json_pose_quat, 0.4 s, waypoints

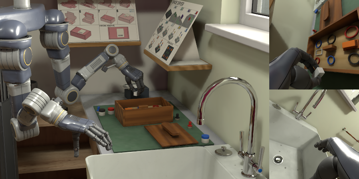R 384 -327 991, 34 -1 -94, 94 1 34, 96, tips 15 -12 123, 21 106 124, 4 106 125, -13 107 122, -28 104 102. L 407 475 964, 20 27 -94, -87 49 -4, 14, tips 15 -31 125, 23 -61 125, 6 -59 126, -10 -41 57, -22 -40 52. Base. Camera 721 -1601 1557, -15 95 -27, 99 16 1
{"right": {"position": [0.384, -0.327, 0.991], "rotation": [0.126, 0.694, 0.699, 0.121], "gripper": 0.096, "thumb": [0.015, -0.012, 0.123], "index": [0.021, 0.106, 0.124], "middle": [0.004, 0.106, 0.125], "ring": [-0.013, 0.107, 0.122], "little": [-0.028, 0.104, 0.102]}, "left": {"position": [0.407, 0.475, 0.964], "rotation": [0.159, -0.500, 0.848, 0.068], "gripper": 0.014, "thumb": [0.015, -0.031, 0.125], "index": [0.023, -0.061, 0.125], "middle": [0.006, -0.059, 0.126], "ring": [-0.010, -0.041, 0.057], "little": [-0.022, -0.040, 0.052]}, "base": [0.000, 0.000, 0.000]}

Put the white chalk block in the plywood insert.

{"left": {"position": [0.463, 0.451, 0.970], "rotation": [0.169, -0.365, 0.914, 0.043], "gripper": 0.000, "thumb": [0.015, -0.045, 0.121], "index": [0.023, -0.056, 0.124], "middle": [0.006, -0.050, 0.122], "ring": [-0.010, -0.043, 0.056], "little": [-0.022, -0.042, 0.051]}}
